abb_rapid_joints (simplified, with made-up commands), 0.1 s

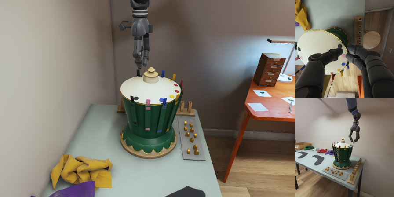R joints 122 10 -129 80 -61 40 -136, 875 -13 315, -7 5 -100, 43 -90 -7, 9, tips 0 -17 176, 15 16 178, -15 14 178. Torso joints 718. Base. Camera 371 604 619, 51 -69 -52, -79 -61 3
MoveAbsJ [121.8,9.8,-129.4,80.4,-60.6,40.4,-135.9], v10, fine, tool0;
g_MoveTo 9.2;
Set_thumb [0.0,-17.0,176.4];
Set_index [15.2,15.7,178.1];
Set_middle [-15.2,13.7,177.7];
Set_torso [718.4];
Set_base [0.0,0.0,0.0];

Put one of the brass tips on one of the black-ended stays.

MoveAbsJ [124.6,13.3,-127.9,85.7,-62.3,39.7,-132.1], v300, fine, tool0;
g_MoveTo 12.2;
Set_thumb [0.0,-18.1,176.4];
Set_index [15.2,17.3,178.2];
Set_middle [-15.2,16.4,178.3];
Set_base [0.0,0.1,0.0];
